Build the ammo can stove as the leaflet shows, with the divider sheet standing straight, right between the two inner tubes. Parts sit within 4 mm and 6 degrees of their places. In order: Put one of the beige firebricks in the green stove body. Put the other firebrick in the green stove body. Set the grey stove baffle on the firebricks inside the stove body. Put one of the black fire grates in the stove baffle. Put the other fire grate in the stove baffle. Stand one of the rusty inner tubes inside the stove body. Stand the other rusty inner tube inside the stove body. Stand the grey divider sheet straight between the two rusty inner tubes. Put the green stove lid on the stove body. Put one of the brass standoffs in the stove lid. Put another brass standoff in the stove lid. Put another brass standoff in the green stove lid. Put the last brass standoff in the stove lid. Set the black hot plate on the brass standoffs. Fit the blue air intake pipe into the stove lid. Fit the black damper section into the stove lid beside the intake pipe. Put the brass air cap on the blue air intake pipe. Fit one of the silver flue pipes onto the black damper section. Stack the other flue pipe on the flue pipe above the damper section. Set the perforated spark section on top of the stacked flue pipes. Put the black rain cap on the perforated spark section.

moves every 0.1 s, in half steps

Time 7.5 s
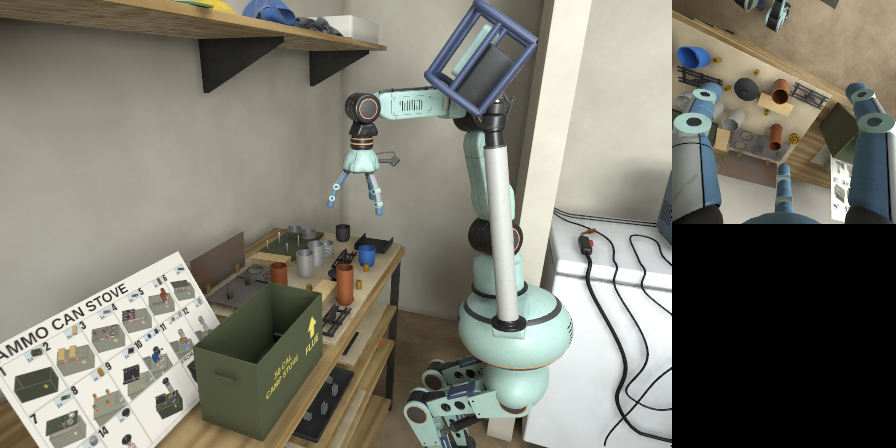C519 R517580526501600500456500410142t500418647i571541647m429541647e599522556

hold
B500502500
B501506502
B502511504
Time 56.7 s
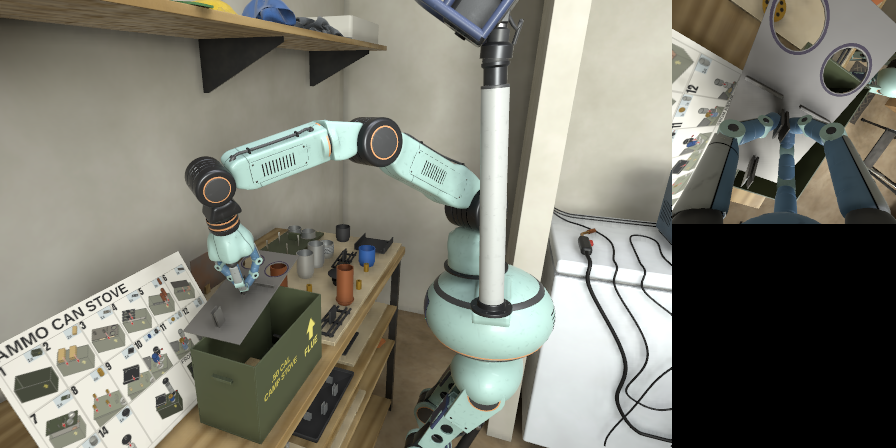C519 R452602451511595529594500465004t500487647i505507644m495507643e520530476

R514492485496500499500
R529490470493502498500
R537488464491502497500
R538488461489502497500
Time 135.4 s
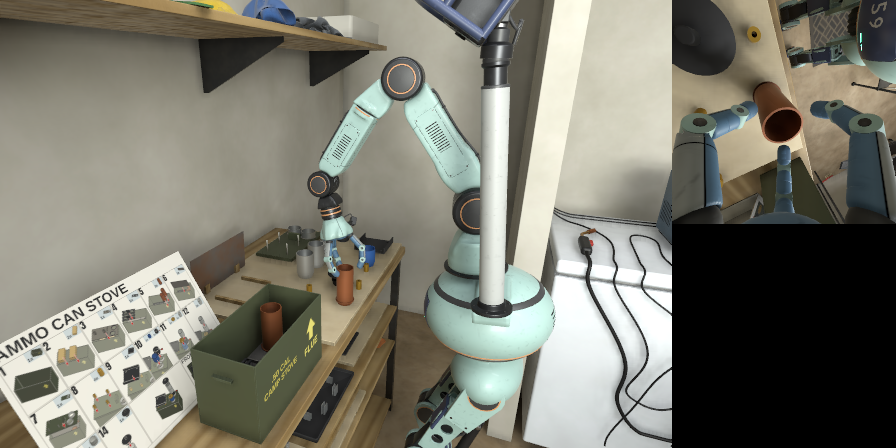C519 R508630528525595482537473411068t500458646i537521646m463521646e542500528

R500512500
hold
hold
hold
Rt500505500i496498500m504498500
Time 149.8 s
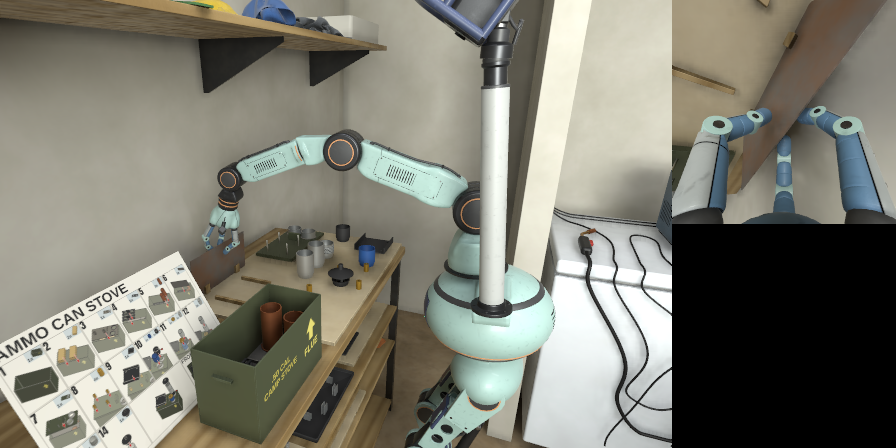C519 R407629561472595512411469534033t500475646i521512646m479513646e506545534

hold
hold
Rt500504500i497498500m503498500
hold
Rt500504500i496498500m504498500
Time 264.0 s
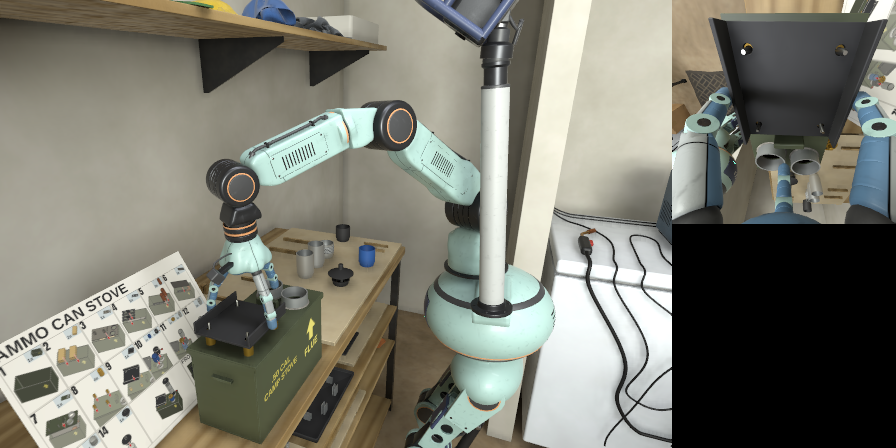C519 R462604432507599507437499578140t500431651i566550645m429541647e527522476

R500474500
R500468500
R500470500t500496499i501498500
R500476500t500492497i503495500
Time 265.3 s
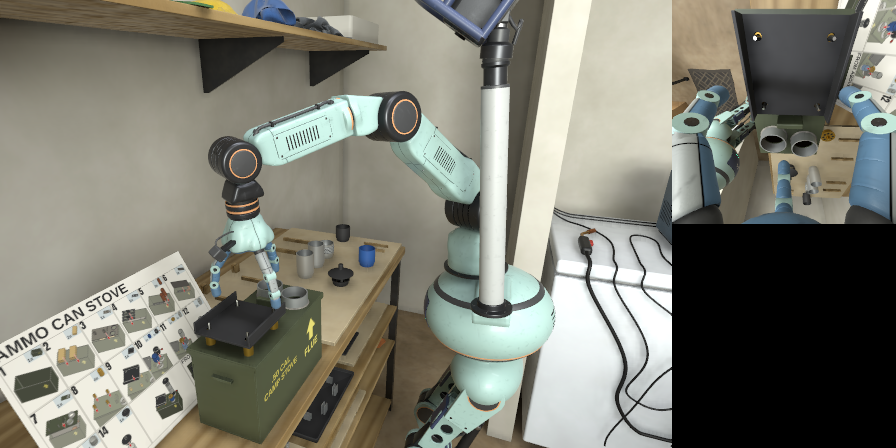C519 R464594435507599507437499578128t500428647i562536647m437536647e530516479

R536498579498500501500t500506499i491494499m509495499
R540510592t500505500i490494500m510495500
R542516598t500505500i490494500m510494500
R542520598500500500500t500506500i489493500m510494500
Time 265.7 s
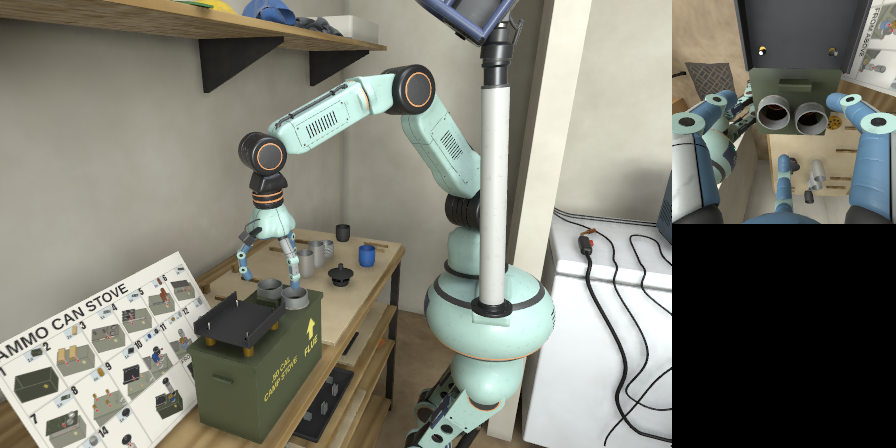C519 R472595454507600506437500578106t500435647i551530646m448530647e539504492

R540522597t500508499i490494500m510494500
R540524597501500502500t500508499i495497500m504498500
R540524597t500509500i496498500m504498500
R540524597498500501500t500509500m503498500
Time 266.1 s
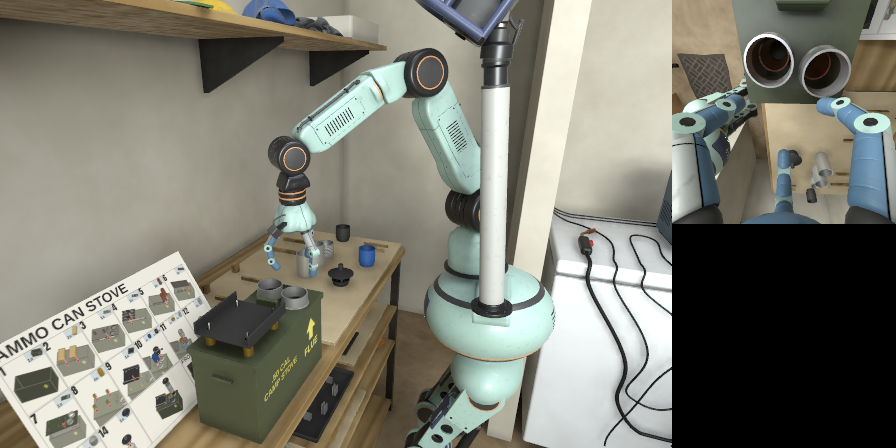C519 R481601475505600505437499578087t500445646i543525646m456526647e548496503

R540524599t500498500m502499500
R540524597t500506499i488493498m513492498
R537524595501500502500t500504500i499500500m501499500
R538526597t500511500i490494499m510494499
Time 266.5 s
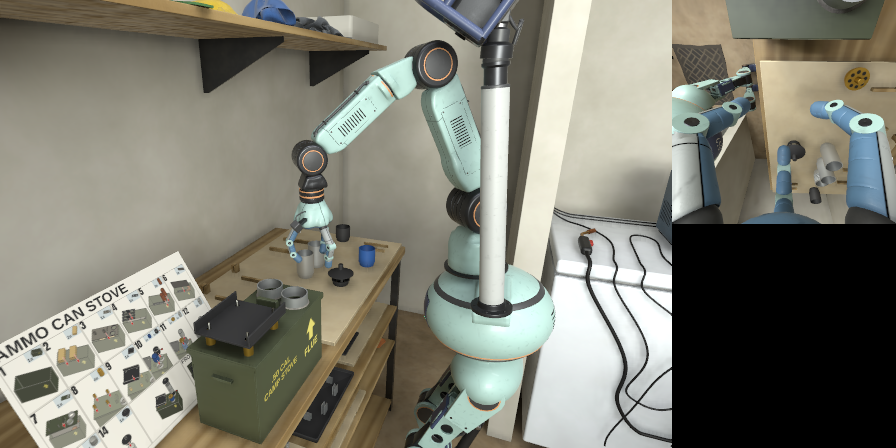C519 R490606497505600504437500578071t500451646i535521646m464521646e555492511

R540526599t500502501i505503501m495503501
R540524599500500500500
R540524597
R540526597501500502500t500499500
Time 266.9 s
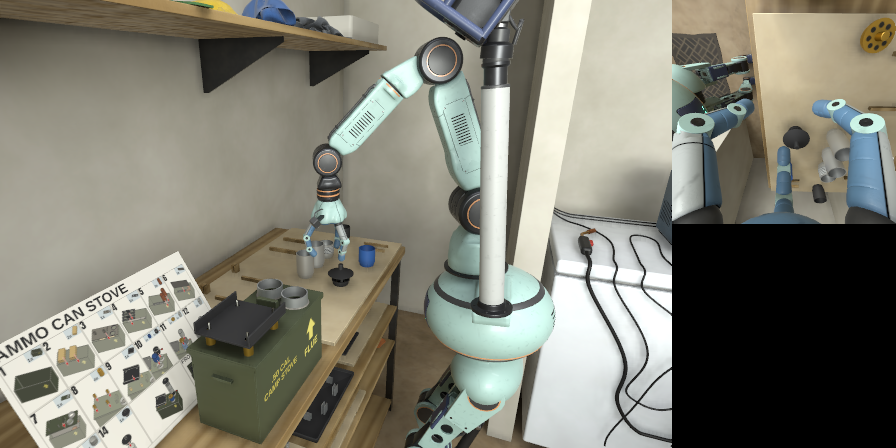C519 R499612518504600502437501578076t500454647i539523647m460523647e560490517

R540526597
R540524599
R538524597500500500500
R538526599
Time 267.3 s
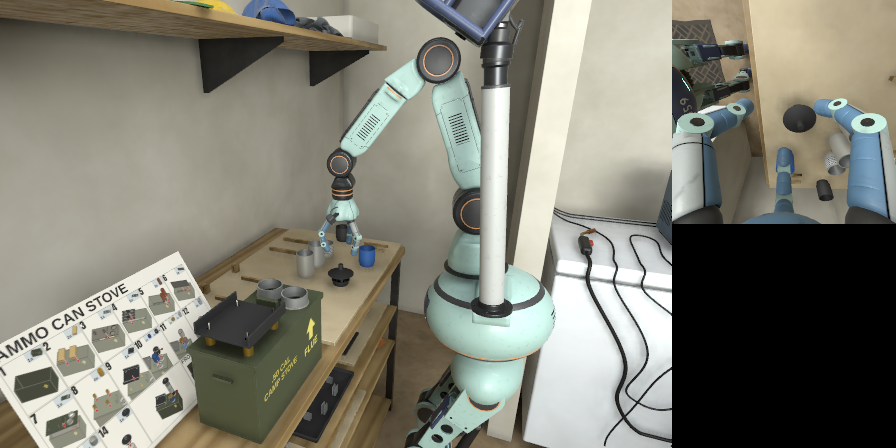C519 R507617539503600501437501578077t500453647i540523647m459523647e562490523

R540526599
R540524599501500502500
R538526599
R538526597
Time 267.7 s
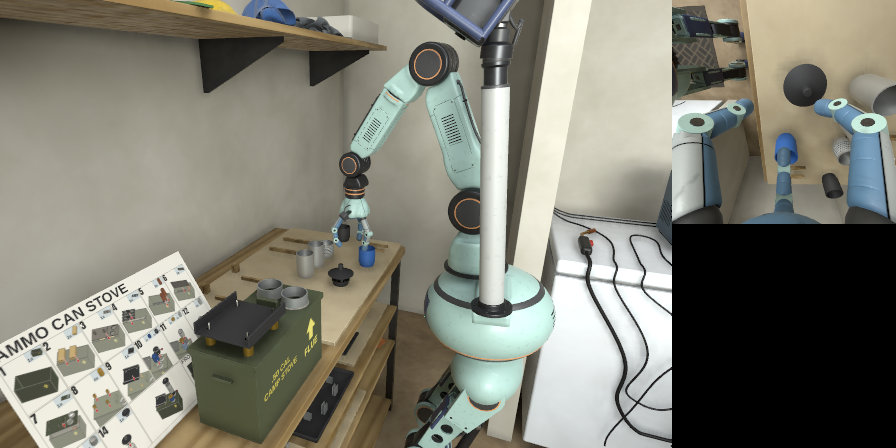C519 R516623561501600500437500578077t500453647i540523647m459523647e561491531

R538528599
R536530600500500500500
R533532597
R529536589
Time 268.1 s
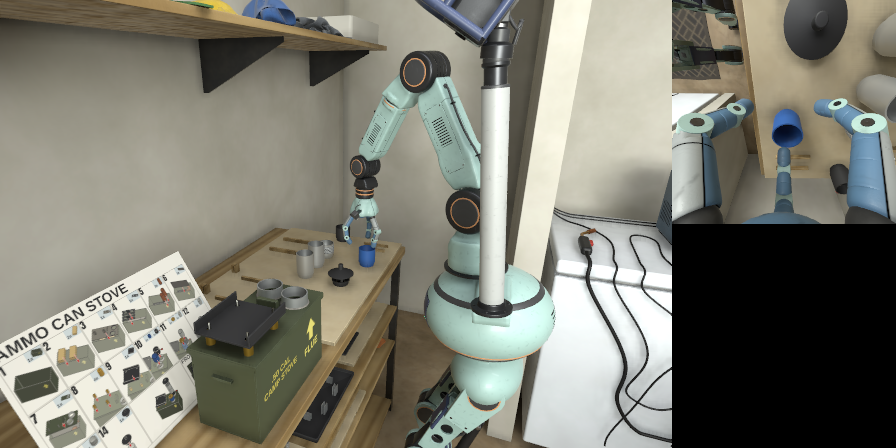C519 R524629582501600499437501578077t500453647i540523647m459523647e558496543

R524538579
R513536557
R501528531501500502500
R498516513
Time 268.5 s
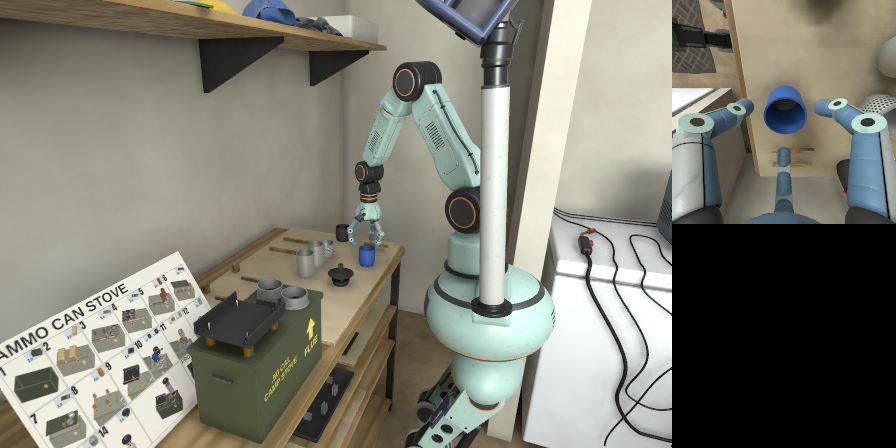C519 R528637595500600499437501578077t500453647i540523647m459523647e555502554

hold
R500500500
hold
hold
R498518499
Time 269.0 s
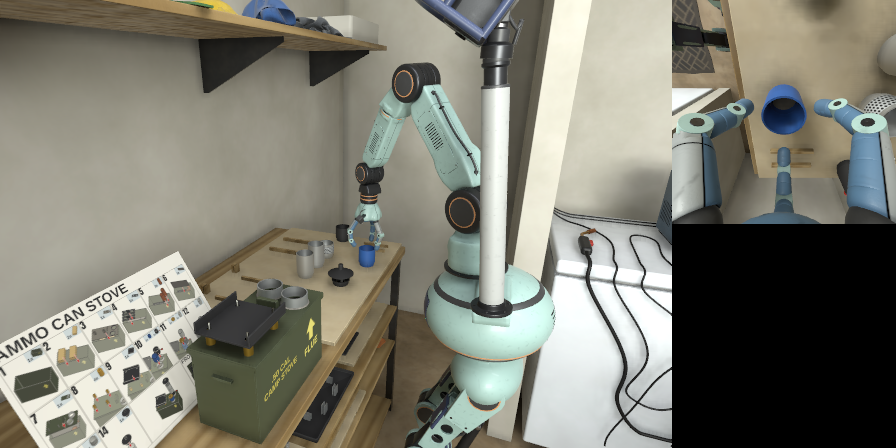C519 R528637595500600500437500578077t500453647i540523647m459523647e555502555

R498534499
R499538498
R500532500
R500518500
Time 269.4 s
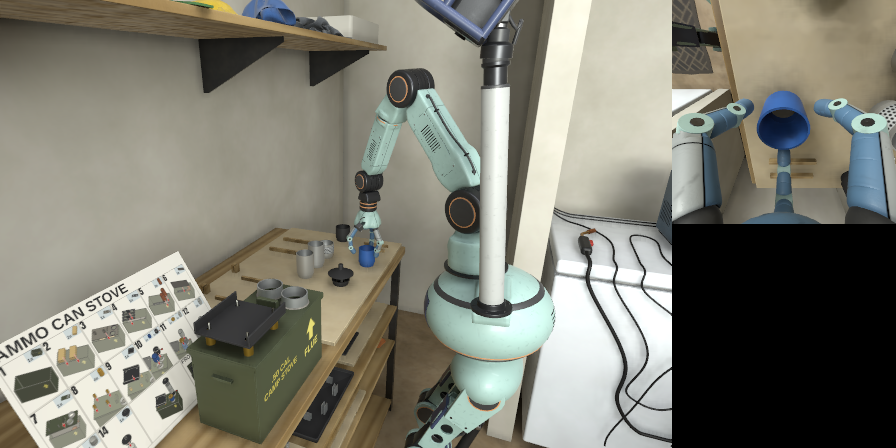C519 R528645595500600499437501578077t500453647i540523647m459523647e551506559

R500504500
hold
hold
Rt500505500i496497500m504498500
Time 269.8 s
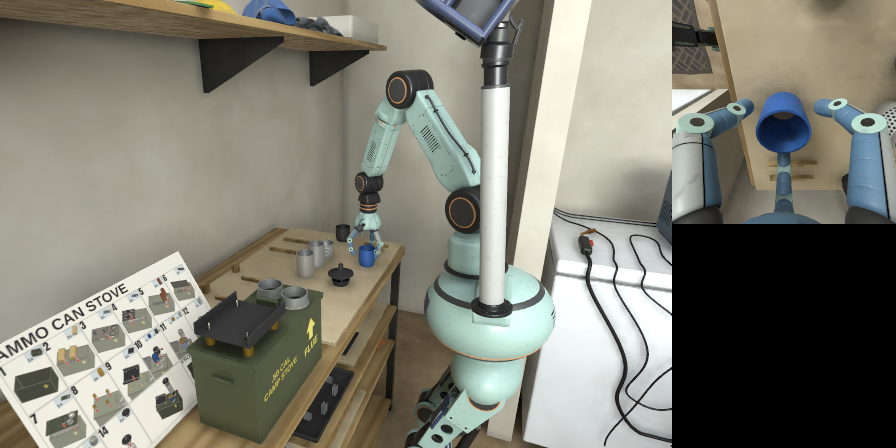C519 R528645595500600500437500578077t500453647i540523647m459523647e551507559

hold
Rt500505500i496497500m504498500
Rt500506500i496498500m505497500
Rt500506500i496498500m505497500
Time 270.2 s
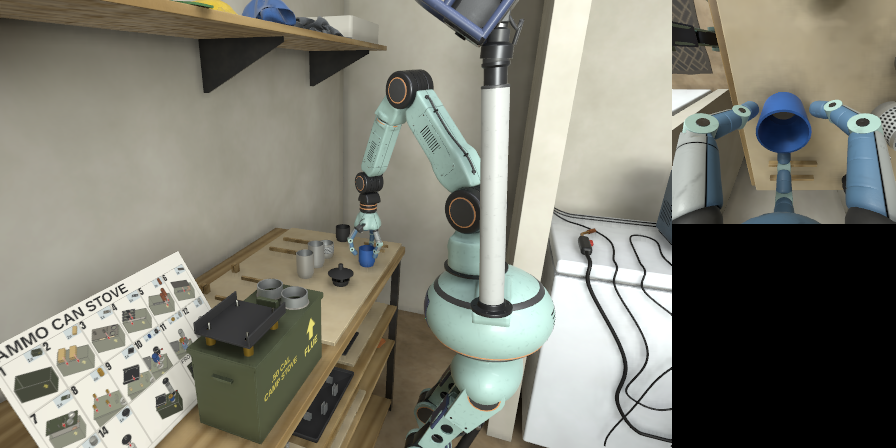C519 R528645595500600500437500578065t500461647i535520647m464521647e551506559

Rt500506500i496498500m505497500
Rt500506500i496498500m505497500
Rt500501500i496498500m505497500
Ri496498500m505497500
Rt500505499i496497499m505497499
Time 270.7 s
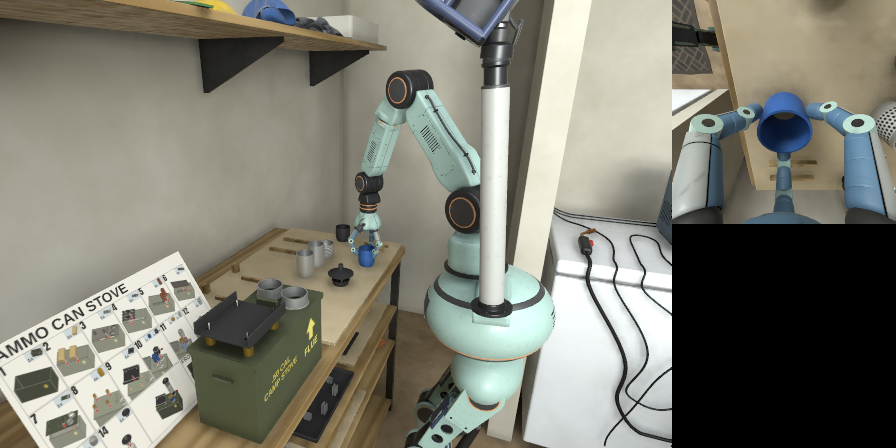C519 R528645595500600500437500578056t500464647i532518647m469518647e551506559

Rt500513497i489494497m512493496
Rt500518494i481490493m519490492
Rt500518494i480489492m520488492
Rt500516494i480488492
R500500500
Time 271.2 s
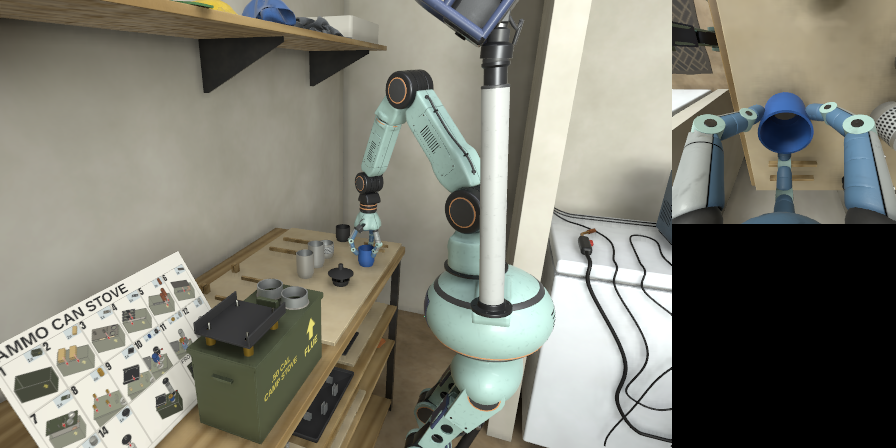C519 R528645595500600500437500578052t500467646i531518646m470518647e551507559

hold
hold
R501480498
R502460491
R496448466500498500500
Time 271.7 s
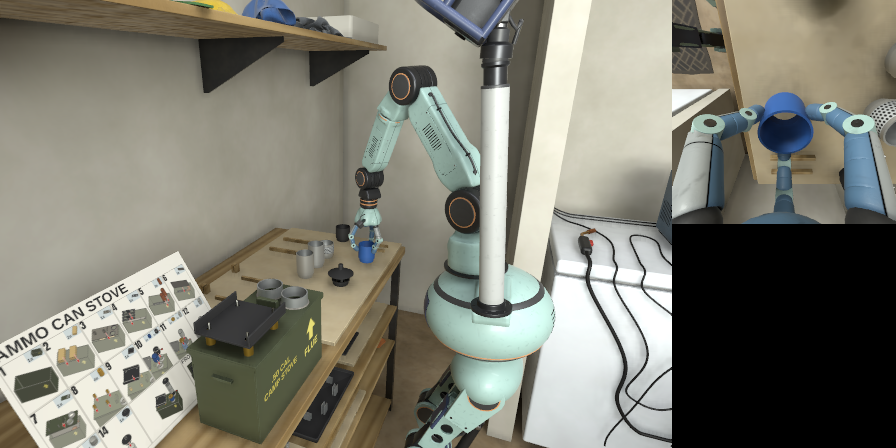C519 R528640593500600500437500578052t500467646i531518646m470518647e553504556

R487446435500496500500
R477450417500496500500
R472456406500494500500
R469462405500494500500
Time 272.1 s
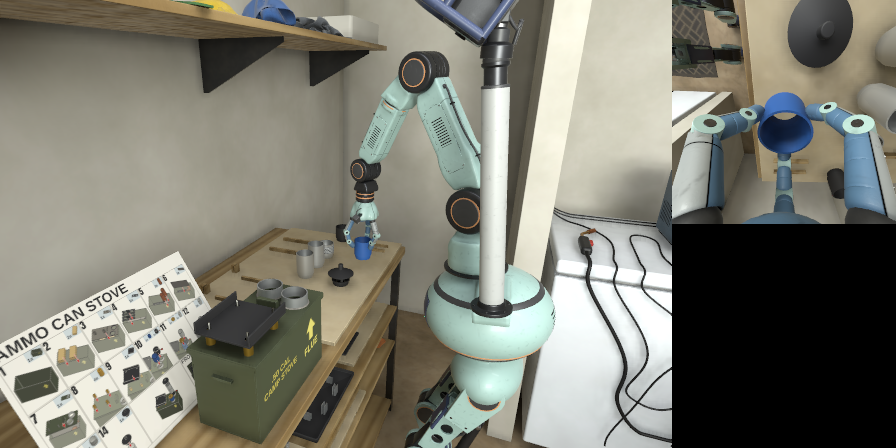C519 R523629574500600501434500575052t500467646i531518646m470518647e557495542

R467462403498494501500
R467464403
R466466402498496501500
R464466402498494501500
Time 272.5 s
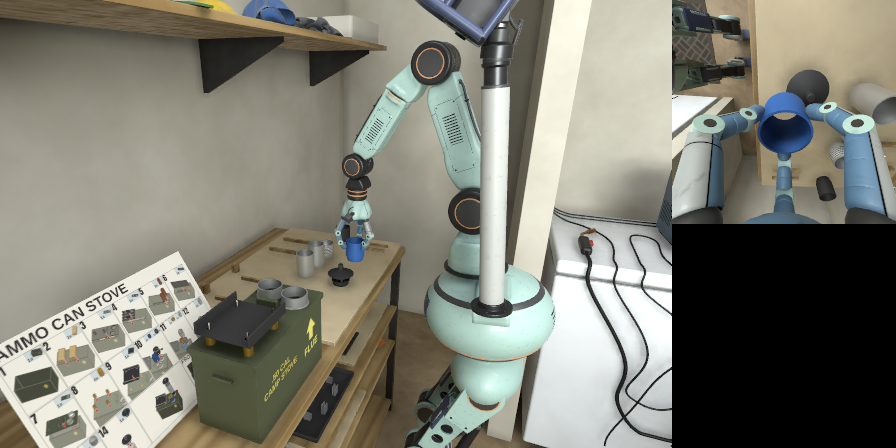C519 R515622553500600501431499573052t500467646i531518646m470518647e562490529

R464466402498494499500i481487492
R464466402498494501500
R464466402498494501500
R464466402498494501500
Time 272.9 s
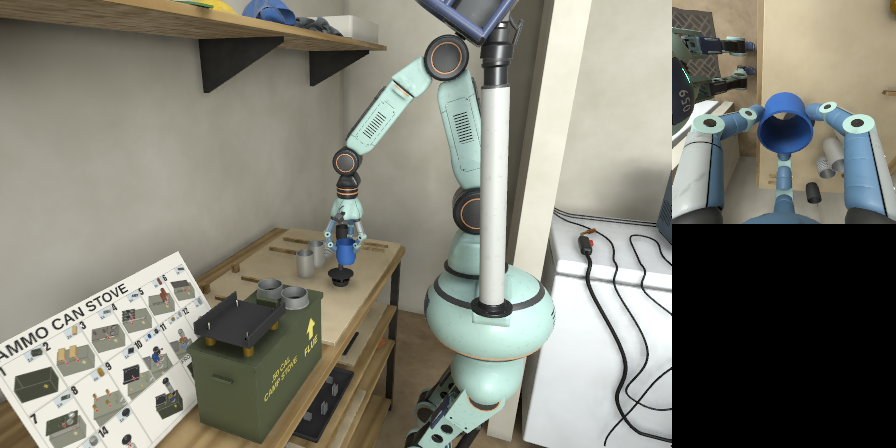C519 R508614532500600501428500569052t500467646i531518646m471517647e566488521

R464466402498494501500
R464466400496496501500
R464466400496496501500
R464466402498494501500
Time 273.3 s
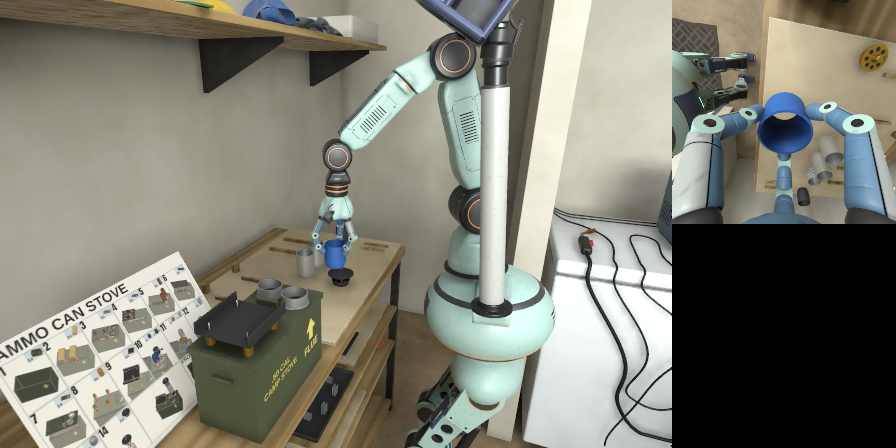C519 R500607511500600501425499567052t500467646i531518646m471517647e567488517

R464466402498494501500
R464466400498494499500
R464466402498494499500
R464466402498494501500
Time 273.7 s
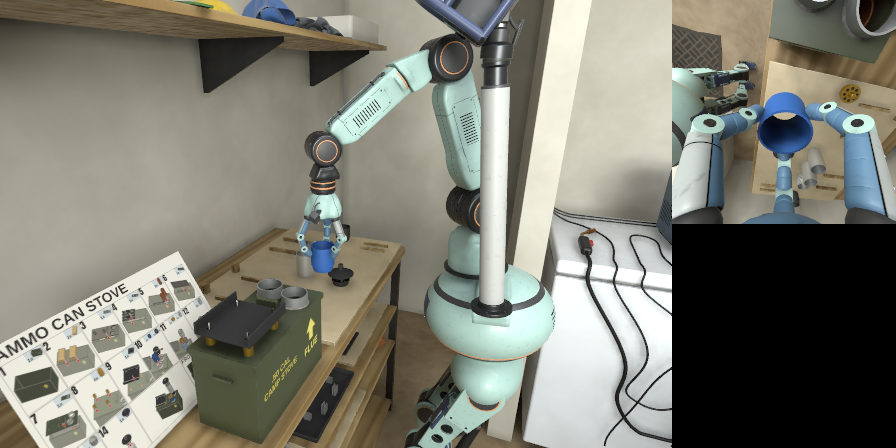C519 R493599489500600501422500563052t500467646i531518646m471517647e563489512

R464468402498496501500
R464470400498496501500
R462474403498494501500
R464480408498494501500
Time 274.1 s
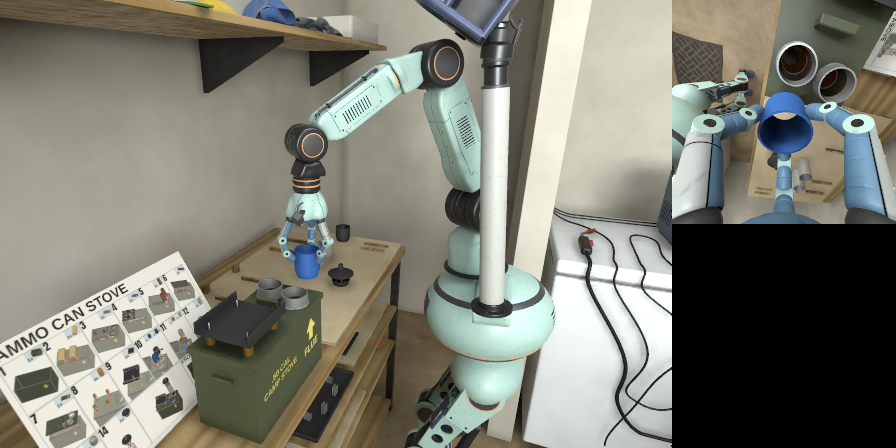C519 R485593468500600501420500560052t500467646i531518646m471517647e556492504

R466490421498496501500
R473504444
R481514466
R490512486
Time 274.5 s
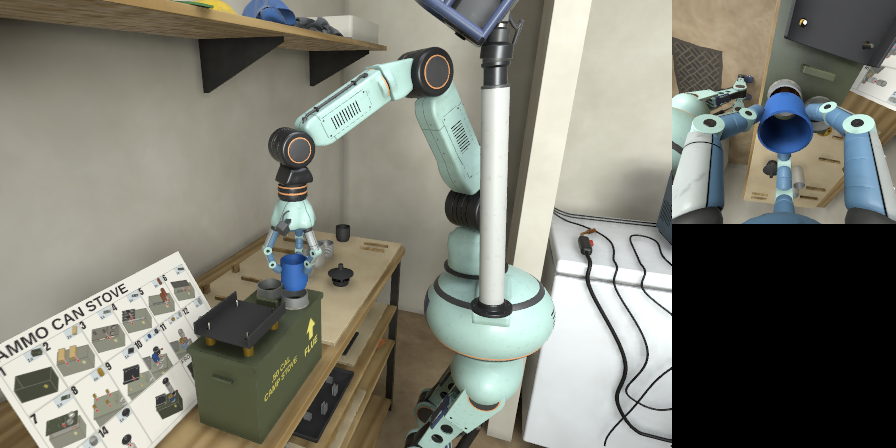C519 R479594457500600500419500559052t500467646i531518646m471517647e549496498

hold
hold
hold
hold
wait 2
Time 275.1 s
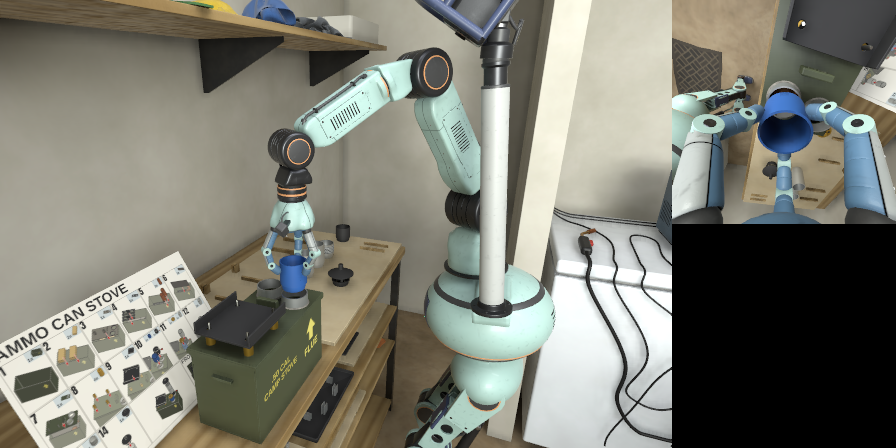C519 R479595457500600500419500559052t500467646i531518646m471517647e548497497

R502500499
R502504499502498499500
R502508499
R499510498
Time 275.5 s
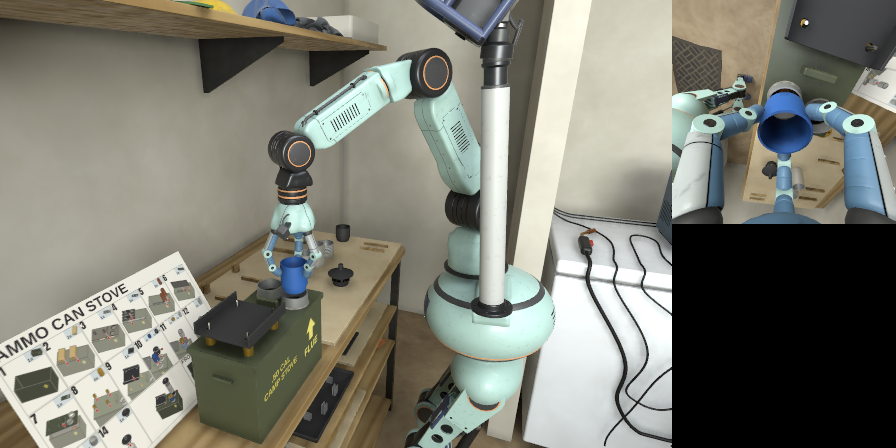C519 R479596457500600501419500558052t500467646i531518646m471517647e548497497

R500510500
R500510500t500516495i481487492m518487492
R500510500
R500510500
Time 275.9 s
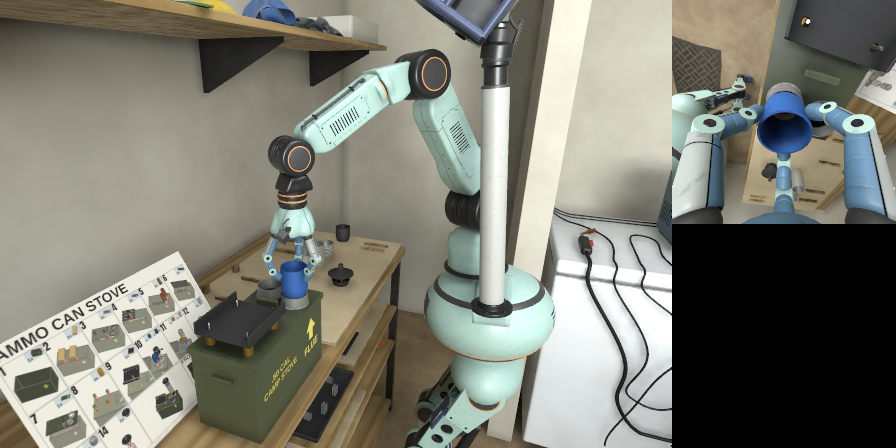C519 R479598457500600501419500558052t500467647i531517646m470517646e547497496

R500510500
R500508500
R500508500
R500510500
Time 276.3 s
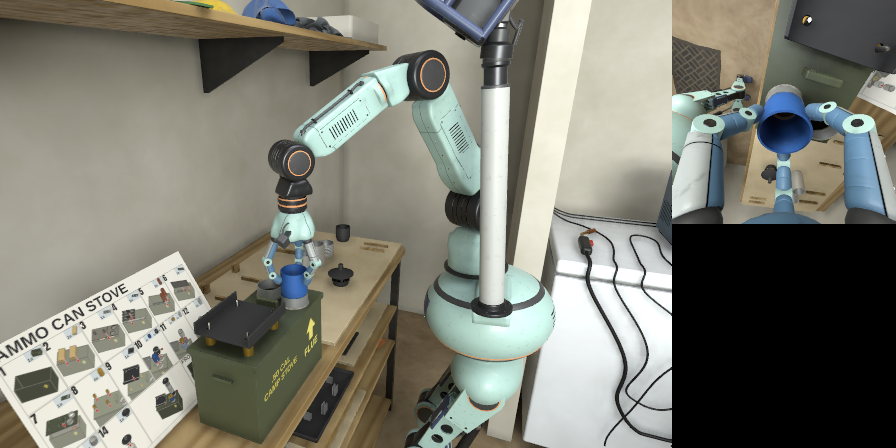C519 R479600457500600501419500558052t500467647i531517646m470517646e546498496

R501510502
R501510502
R500506500
R500500500
hold
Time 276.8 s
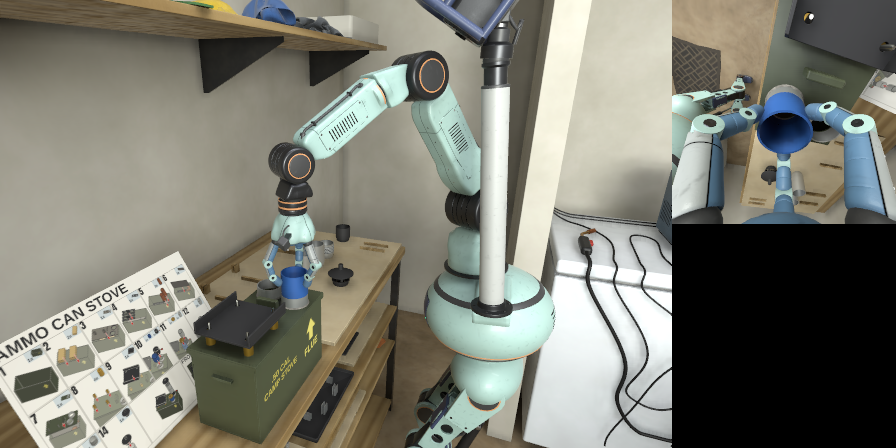C519 R479601457500600501419500558052t500467647i531517646m470517646e546498496

R500500500
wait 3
Rt500513496i485489494m515491494
Rt500505499i494496499m506496499
Rt500499500i501500500m499500500
Rt500497500i502501500m497501500
Rt500495500i504502500m496502500
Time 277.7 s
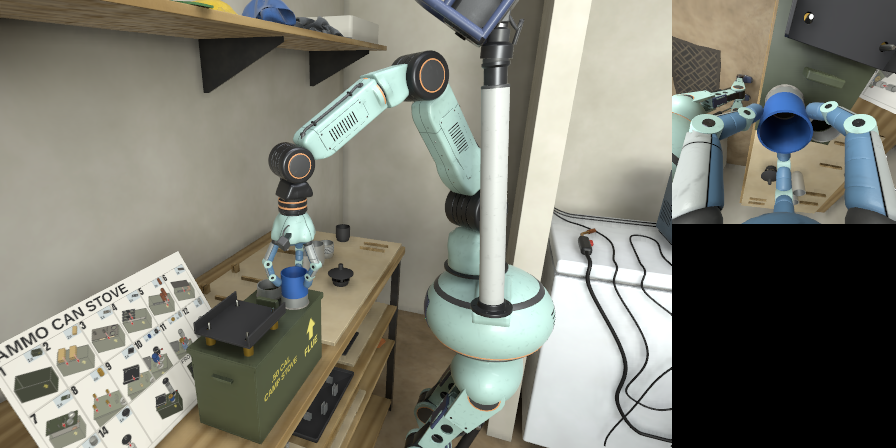C519 R479601457500600501419500558057t500465647i532518647m469518647e546498496

Rt500492500i506504500m494504500
Rm495503500
Rt500496500i502501500m497502500
Rt500499500
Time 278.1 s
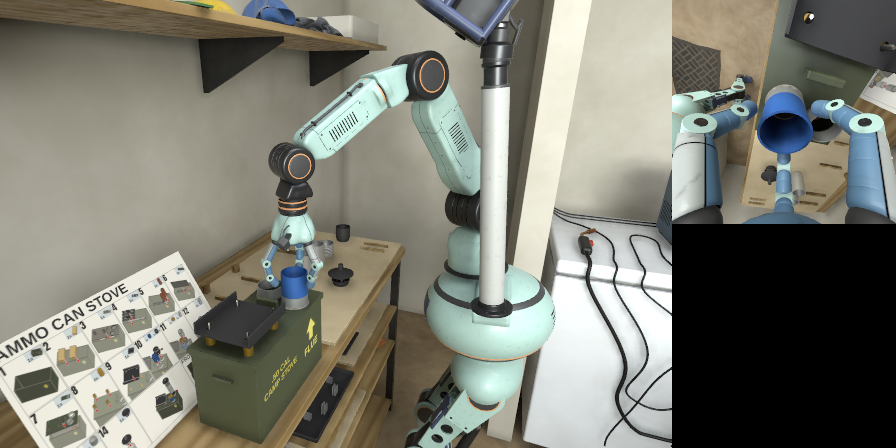C519 R479601457500600501419500558069t500457647i538522646m463521647e546498496

R499492498
R500480500
R502470499
R502464499
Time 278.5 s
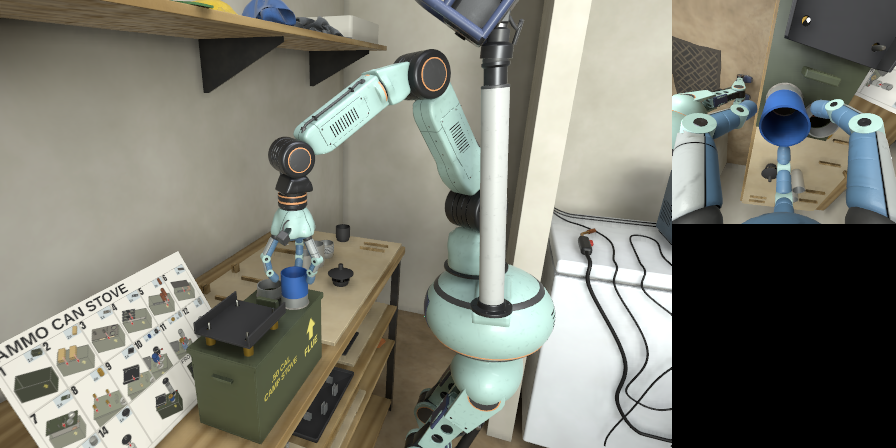C519 R479598457500600501419500558069t500457647i537521647m463521647e547497497

R500466500
R500472500
R500484500
R500494500
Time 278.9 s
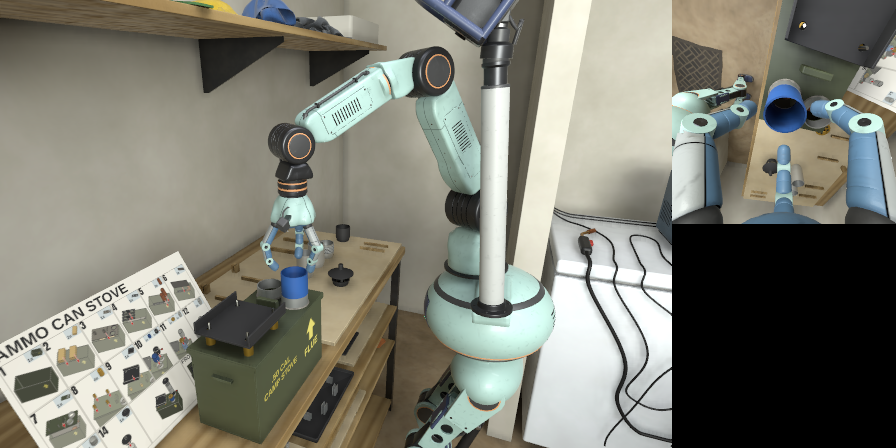C519 R480592457500600501419500558069t500457647i537521647m463521647e549496498

hold
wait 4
R500502500
hold
hold
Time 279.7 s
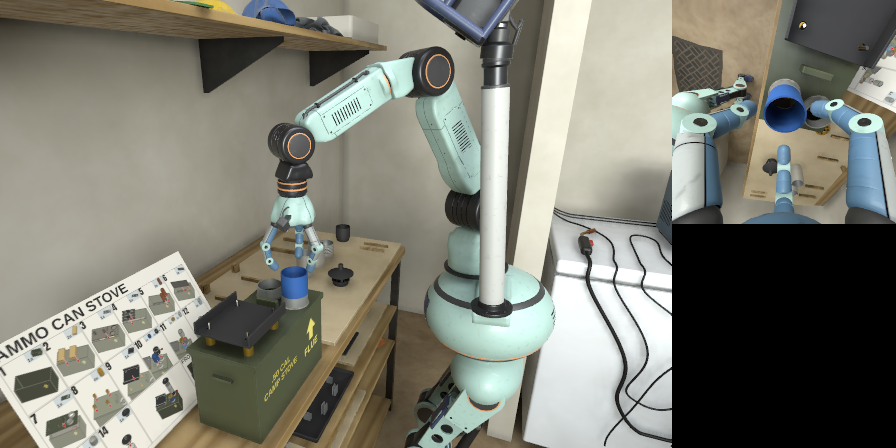C519 R479592457500600501419500558069t500457647i537521647m463521647e549496498

hold
R506490513500502500500t500496500i504502500m496502500
R512482532500504500500
R517486562500506500500i503502500
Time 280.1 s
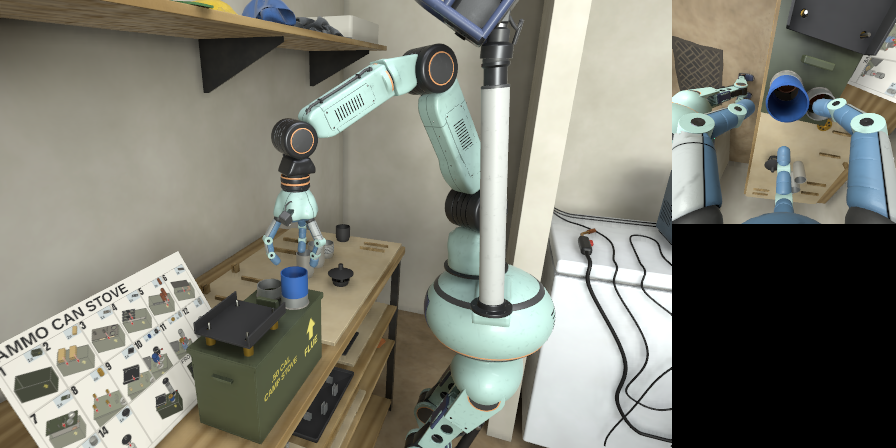C519 R481589462500600501420500560076t500454647i540523647m460523647e551495500

R517498585500510500500
R517510599500512500500m499501500
R517516604502512499500
R517520604502512499500
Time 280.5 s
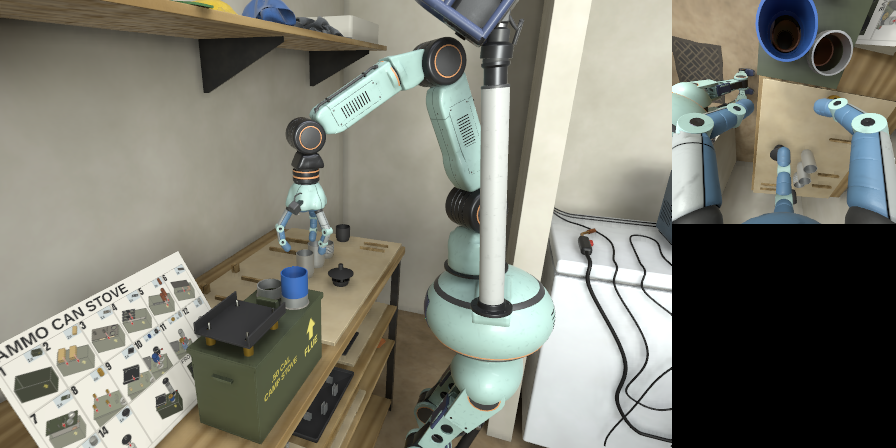C519 R485592483500600500425500567077t500453647i540523646m459523647e558491508

R515522604500510500500
R515524604502510499500
R513524605502512499500
R512524603502512499500
